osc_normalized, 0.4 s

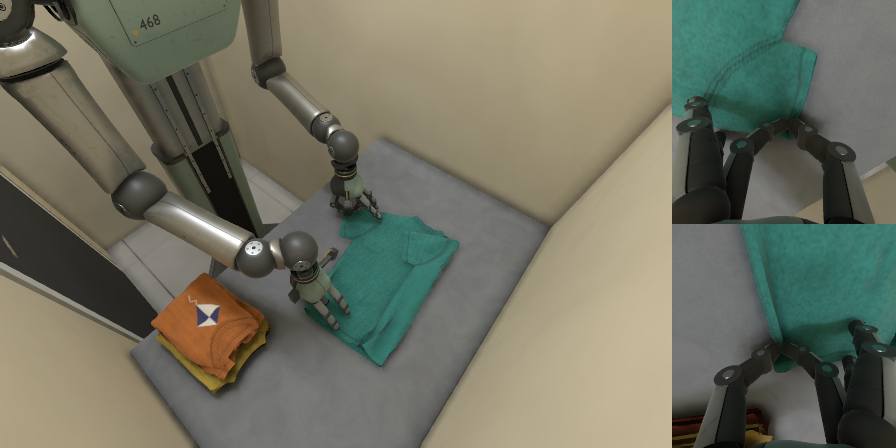R 509 -96 20, 9 2 -100, 99 11 9, 0, tips 0 -13 146, 23 78 145, 0 4 148, -23 79 145. L 389 172 20, 13 -3 -99, -78 -62 -8, 0, tips 0 14 145, 23 -89 140, 0 -2 147, -23 -78 145. Base. Camera 757 -273 785, -39 41 -82, 74 67 -2

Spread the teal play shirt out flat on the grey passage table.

[0.007, 0.001, 0.012, 0.000, -0.008, -0.001, 1.00, 0.000, 0.000, 0.000, 0.000, 0.000, 0.000, 0.000, 0.000, 0.000, 0.000, 0.000, 0.000, 0.020, 0.000, 0.046, -0.005, -0.005, -0.022, 1.00, 0.000, 0.000, 0.000, 0.000, 0.000, 0.000, 0.000, 0.000, 0.000, 0.000, 0.000, 0.000, 0.000, 0.000, 0.000]
